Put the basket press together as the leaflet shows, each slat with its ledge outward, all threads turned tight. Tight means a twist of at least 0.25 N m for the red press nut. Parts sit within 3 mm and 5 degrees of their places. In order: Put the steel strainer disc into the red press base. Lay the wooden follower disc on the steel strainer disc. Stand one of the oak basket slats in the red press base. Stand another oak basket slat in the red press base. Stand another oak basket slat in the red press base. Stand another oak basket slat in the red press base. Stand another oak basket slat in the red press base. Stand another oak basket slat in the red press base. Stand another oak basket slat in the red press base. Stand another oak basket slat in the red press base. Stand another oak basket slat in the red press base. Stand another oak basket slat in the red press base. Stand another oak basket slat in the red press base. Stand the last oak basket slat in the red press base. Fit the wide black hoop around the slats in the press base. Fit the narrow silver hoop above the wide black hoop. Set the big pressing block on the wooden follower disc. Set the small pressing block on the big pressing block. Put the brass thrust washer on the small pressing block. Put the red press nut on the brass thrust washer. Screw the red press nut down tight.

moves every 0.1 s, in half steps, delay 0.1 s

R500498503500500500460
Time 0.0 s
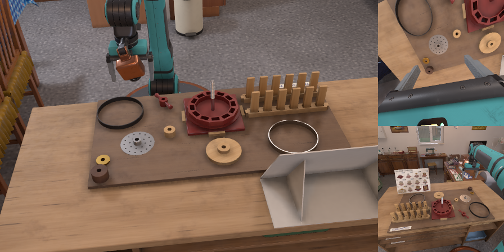C541 R451692523500600500600500500110

R498508501497500500460
R497522500492502499460
R496550498482506499466
R493578495473508501500
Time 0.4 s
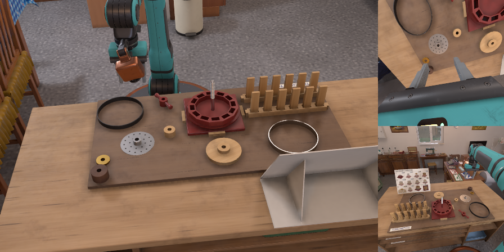C541 R451694523500600498600500499052

R492606493463510501500
R489622493456512502500
R488632492454512503500
R487634493453512505500
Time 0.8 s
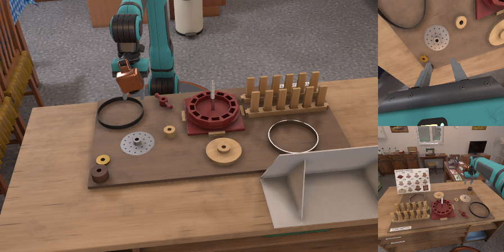C541 R449712521498597477600500493046

R487634493453512505500
R487630493455512505500
R489618496461510506500
R492604496470508504500
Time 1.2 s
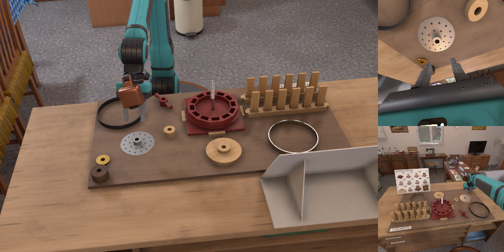C541 R447735519493588453599500486046

R494578499478506502500
R496554501486504501500
R498530501
hold
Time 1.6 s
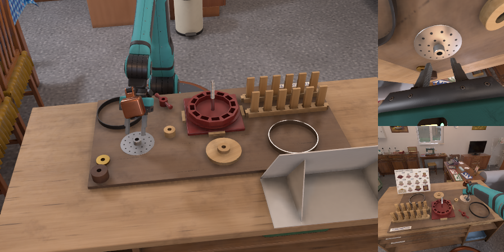C541 R446748519490582443598500483046

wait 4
R500496503
hold
hold
R500496503
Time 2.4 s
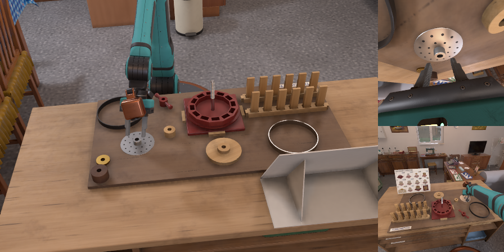C541 R446749519490581443598500482046

hold
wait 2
R501514502
R503528500
R503536500
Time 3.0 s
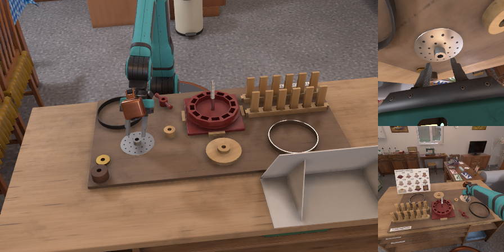C541 R446750519490581443598500482046

R501530502
R501520502
R501510502
hold
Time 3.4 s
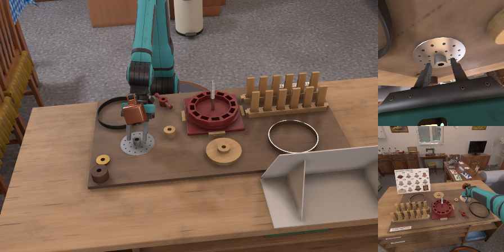C541 R446755519490581443598500482046

hold
hold
R500498503500500500473
hold
hold
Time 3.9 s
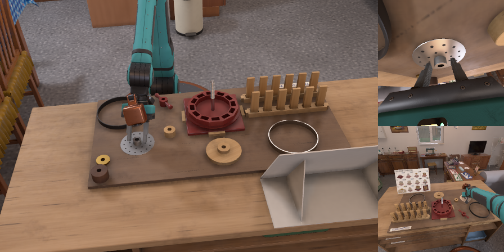C541 R446756519490581443598500482038

hold
R501490502
R501476502
R505450503
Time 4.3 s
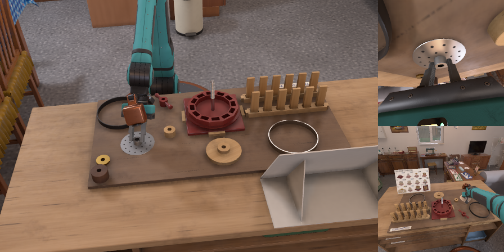C541 R446756519490581443598500482030

R512422508
R527400517
R544392526
R564398536
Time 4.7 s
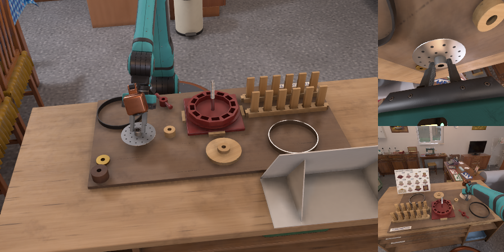C541 R449743520490581443598500482030

R583410546
R596424554
R604434557
R609442559
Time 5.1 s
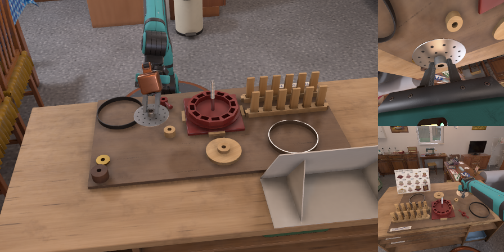C541 R461730527489581443598500482030

R610448561
R611448562
R613448561
R613448561
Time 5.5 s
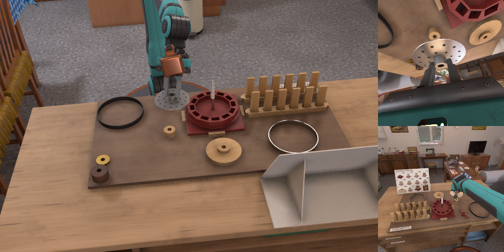C541 R482720538489581443598500482030

R613450561
R611456562
R610464561
R599480554
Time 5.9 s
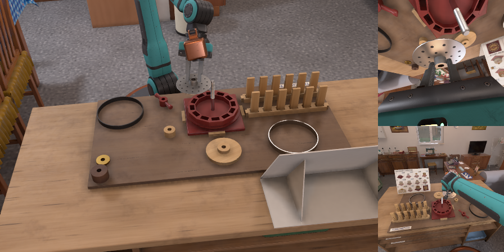C541 R501712548489581442598500482030

R582500545
R558514531
R535520518
R517518509
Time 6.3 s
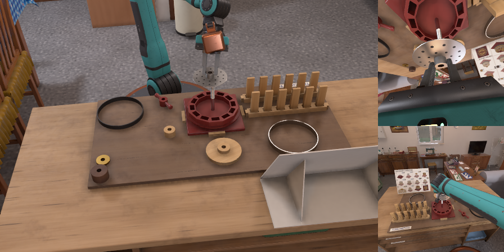C541 R514712554490581443598500482030

hold
hold
hold
hold
R500506503
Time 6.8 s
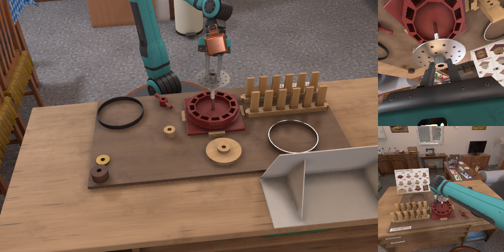C541 R515714555490581443598500482030

R500518503
R500532503
R500544503
R500564503
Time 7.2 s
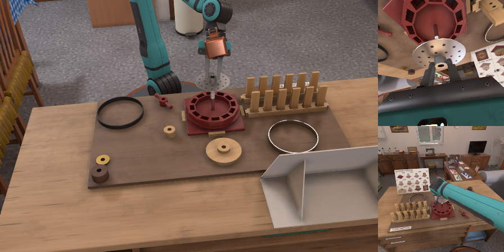C541 R515718555490581443598500482030

R500584503
R500596503
R500598503
R500596503
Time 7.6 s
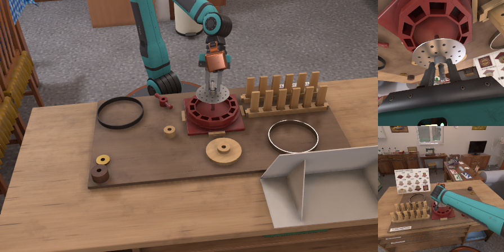C541 R515730555490581443598500482030

R500588503
R500572503
R500550503
R500526503
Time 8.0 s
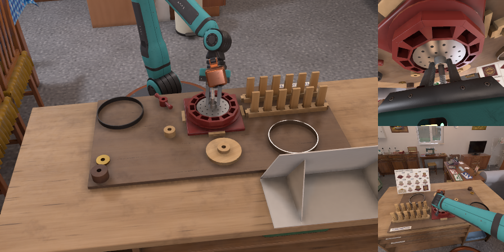C541 R515746555490581443598500482030

hold
hold
hold
R498502504497500500515
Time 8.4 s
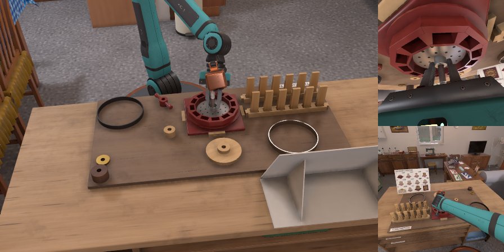C541 R515749555490582444598500482030

hold
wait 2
R500498503
R500486503
R500468503
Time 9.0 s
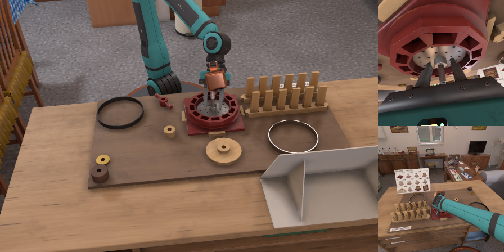C541 R515749555490582444598500483045

R498434501
R496408495
R495394478498504501500
R492400458498508501516
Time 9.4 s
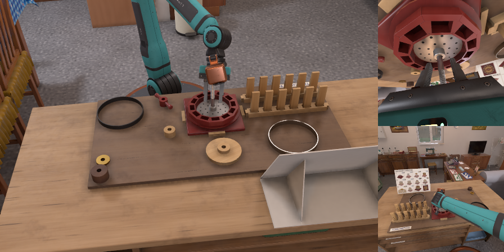C541 R515741555490582443598500483045

R488428428498514501500
R485462404500520500500
R489502386500522500500
R497528380500524500500
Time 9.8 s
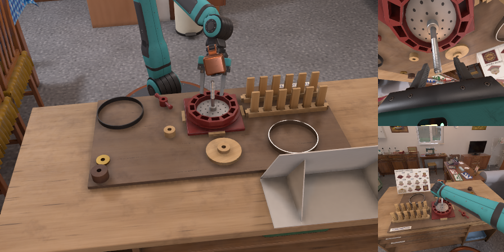C541 R514728547487581443597500477061

R511544379498524501500
R523550382498524501500
R536554387498524501500
R540556396498522501500
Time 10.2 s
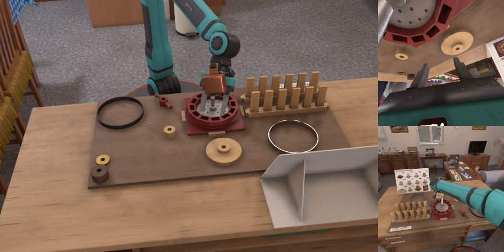C541 R514733524478582447593500462061

R538556413498518501500
R532552434498514501500
R520540458
R511528478499506498500
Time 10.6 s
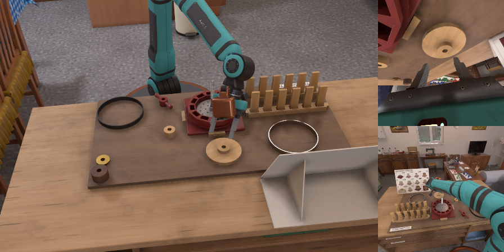C541 R520742509472582449588500453061

R504514492499502498500
hold
hold
hold
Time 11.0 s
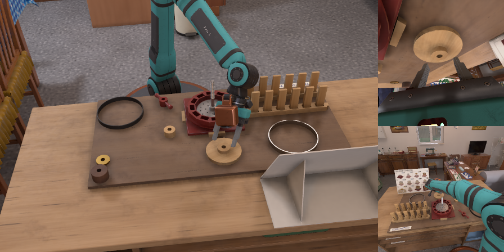C541 R523747505471581450586500450061

R498512501
R498526501
R498534501
R497530502
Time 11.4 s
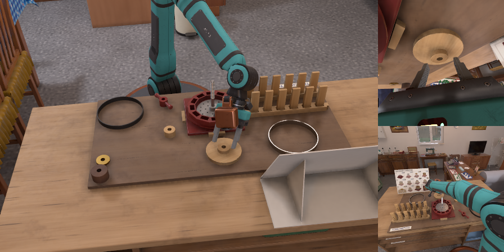C541 R523749504471581450587500450061

R497520502
R498510501
hold
hold
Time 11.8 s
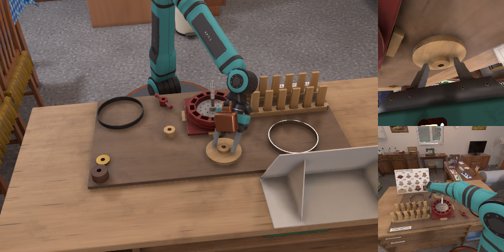C541 R522754504471581450587500450061

R498498501500500500473
hold
hold
hold
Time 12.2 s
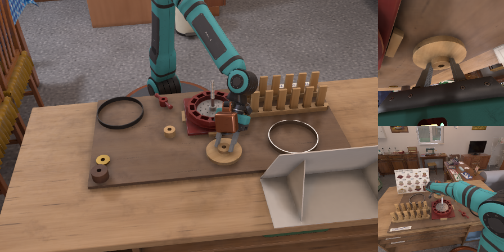C541 R523754504471581450587500450042

R498494501
R497480502
R497462502
R498430504
R498402507
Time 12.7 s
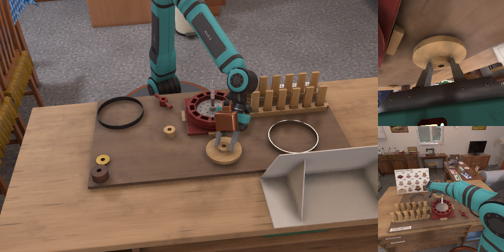C541 R522752504471581450587500450042

R497380515
R494368531500502500500
R491374553
R486386575500504500500
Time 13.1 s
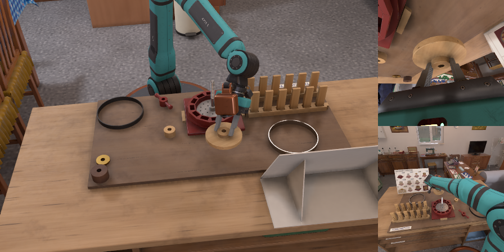C541 R522734506471581450586500450042

R483404598500506500500
R478420614500506500500
R477434626500506500500
R478444633500506500500
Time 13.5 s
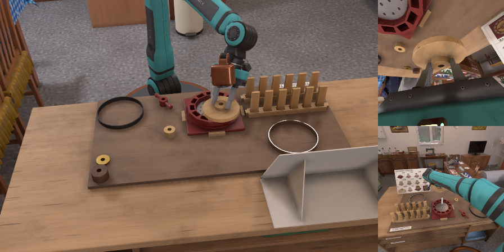C541 R520717521470581450585500448042

R478454633500508500500
R477468628
R480488610501506502500
R484506589
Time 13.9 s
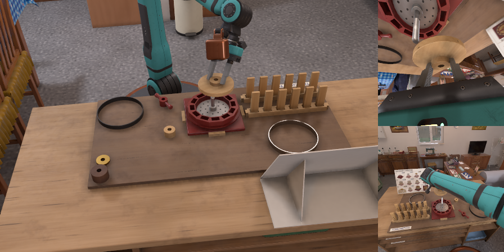C541 R517709543468581451583499445042

R489518557502504499500
R495522532
hold
hold
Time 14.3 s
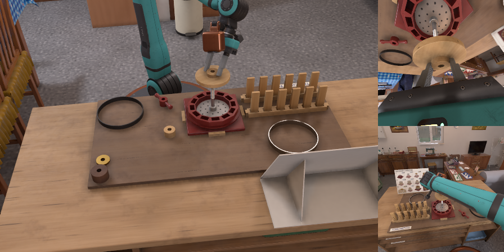C541 R515711555467581452582500443042

hold
R500498503
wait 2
R500508503500500503500
R500520503
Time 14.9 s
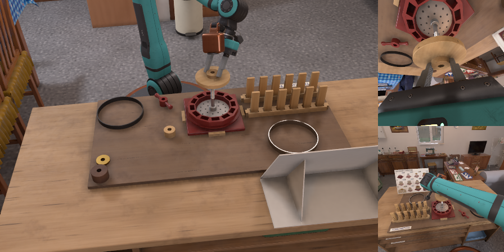C541 R515712555467582452582500443042

R498538501
R498556501
R498578501
R500594503
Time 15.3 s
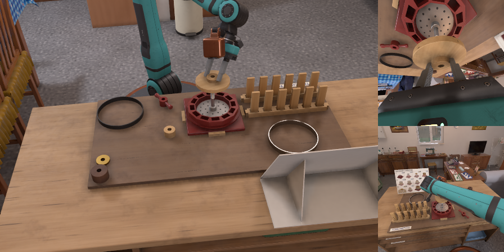C541 R515718555466581452582501443042

R500602503
R498600504
R500582503
R500558503
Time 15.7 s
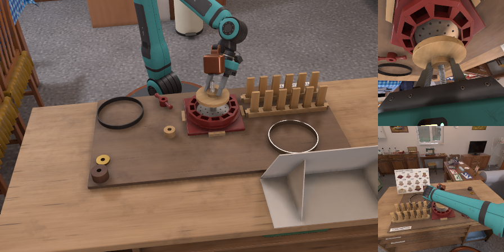C541 R515735555466581452582501442042

R500530503
hold
hold
R498500501
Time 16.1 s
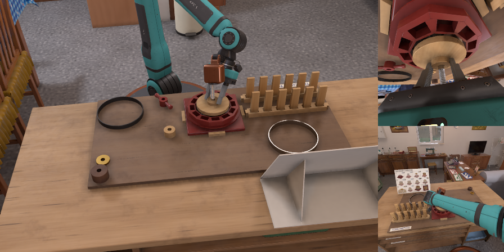C541 R515742555466581452582500443042

hold
hold
R498500501500500500516
hold
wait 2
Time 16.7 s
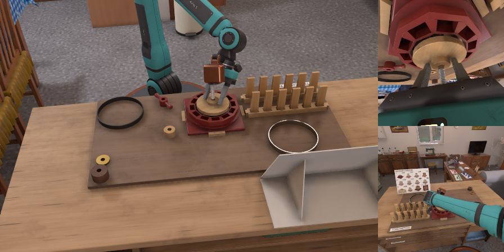C541 R515742555466581452582500443058

R498492501
R498478501
R498450501
R498418504
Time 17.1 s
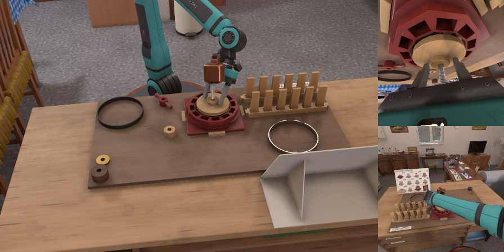C541 R515741555466581452582500443058

R500392503
R502374503502502499500
R514376502506510495500
R531388504513522490500
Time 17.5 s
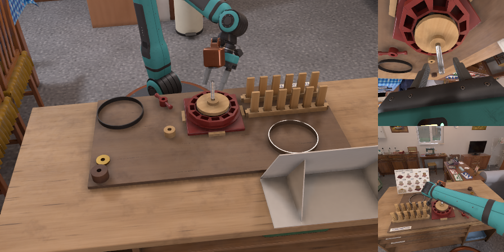C541 R515726555466581452582500442058

R554422503519538482472
R578462505526552474500
R597500502529562466500
R608532504530568461500
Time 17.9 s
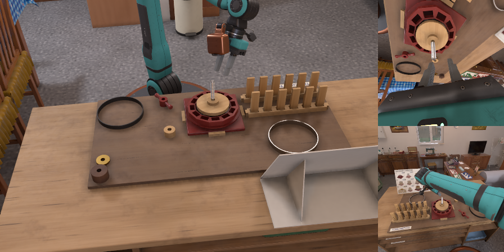C541 R525711555468590470567499425030

R612550503528570458500
R611562501524570456500
R601564499519564457500
R586564498513552462500
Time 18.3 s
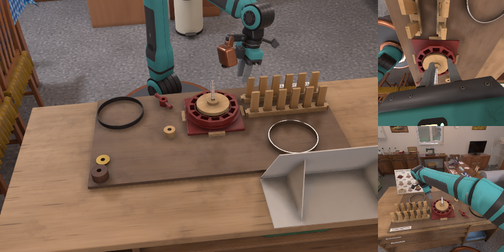C541 R544719555484598494532499405030

R561554500508538471500
R538540500503524482500
R518524501
R506512501499506496500
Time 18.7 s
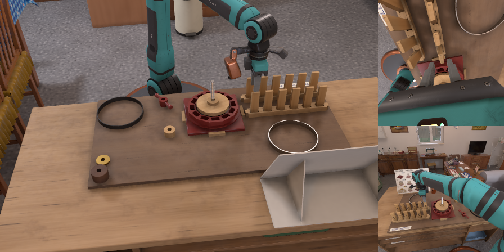C541 R554728555498600500511500401030

hold
hold
hold
hold
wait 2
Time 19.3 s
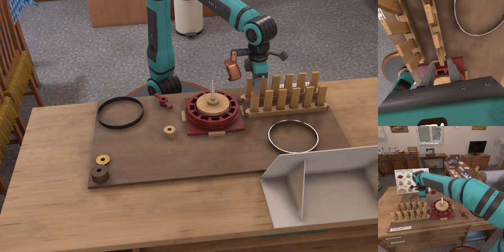C541 R554729555500600500509500400030

hold
R497498502
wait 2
R498520501
R498542501
R498554501
R498546501
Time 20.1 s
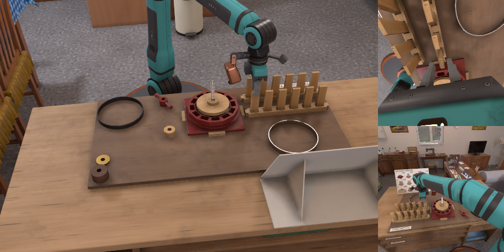C541 R554734555500600500509500400030

R497530502
R497514502500500500470
hold
hold
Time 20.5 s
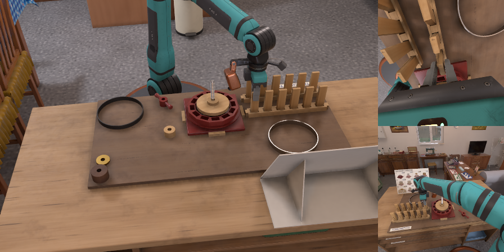C541 R554739555500600500509500400011

hold
R498496501
R498482501
R498464501
R498430501500498500500
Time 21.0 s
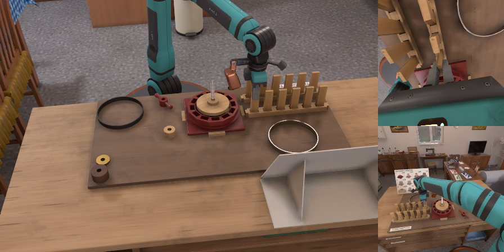C541 R554738555499600500509500400011

R496404501500494500500
R489386499500482500500
R478382495500468500500
R465400492500448500500
